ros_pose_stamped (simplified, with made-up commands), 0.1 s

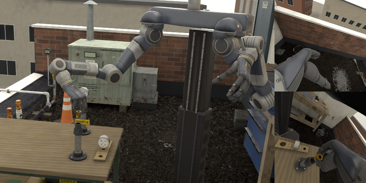R 499 -326 242, 0 0 -100, -16 99 0, 17, tips 15 32 124, 23 63 125, 6 64 125, -10 43 56, -22 42 51. L 422 344 488, 50 -56 -66, -60 -78 20, 96, tips 15 12 123, 21 -106 124, 4 -106 125, -13 -107 122, -28 -104 102. Base. Camera 1568 770 803, -78 -55 -28, -59 81 5
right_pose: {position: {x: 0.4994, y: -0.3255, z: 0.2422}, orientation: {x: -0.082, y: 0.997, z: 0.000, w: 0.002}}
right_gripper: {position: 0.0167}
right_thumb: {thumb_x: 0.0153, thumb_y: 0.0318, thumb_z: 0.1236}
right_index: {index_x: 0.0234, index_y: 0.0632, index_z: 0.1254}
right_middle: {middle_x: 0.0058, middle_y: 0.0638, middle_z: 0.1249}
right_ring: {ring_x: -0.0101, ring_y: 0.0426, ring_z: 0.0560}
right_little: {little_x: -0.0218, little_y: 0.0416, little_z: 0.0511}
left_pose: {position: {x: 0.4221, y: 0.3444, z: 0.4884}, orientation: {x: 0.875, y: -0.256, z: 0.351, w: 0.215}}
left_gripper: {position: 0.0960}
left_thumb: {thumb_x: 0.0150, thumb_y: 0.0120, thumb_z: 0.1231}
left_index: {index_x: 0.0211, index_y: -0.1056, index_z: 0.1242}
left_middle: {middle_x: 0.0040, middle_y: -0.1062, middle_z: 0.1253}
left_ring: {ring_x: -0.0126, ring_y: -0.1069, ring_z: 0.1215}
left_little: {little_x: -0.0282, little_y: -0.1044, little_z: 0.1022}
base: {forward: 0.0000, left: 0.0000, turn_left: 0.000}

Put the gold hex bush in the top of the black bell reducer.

right_pose: {position: {x: 0.4991, y: -0.3267, z: 0.2386}, orientation: {x: -0.082, y: 0.997, z: 0.003, w: -0.001}}
right_gripper: {position: 0.0015}
right_thumb: {thumb_x: 0.0168, thumb_y: 0.0528, thumb_z: 0.1156}
right_index: {index_x: 0.0218, index_y: 0.0523, index_z: 0.1213}
right_middle: {middle_x: 0.0062, middle_y: 0.0526, middle_z: 0.1200}
right_ring: {ring_x: -0.0106, ring_y: 0.0422, ring_z: 0.0564}
right_little: {little_x: -0.0213, little_y: 0.0412, little_z: 0.0514}
left_pose: {position: {x: 0.4219, y: 0.3442, z: 0.4885}, orientation: {x: 0.875, y: -0.255, z: 0.351, w: 0.216}}
base: {forward: -0.0001, left: 0.0000, turn_left: 0.000}
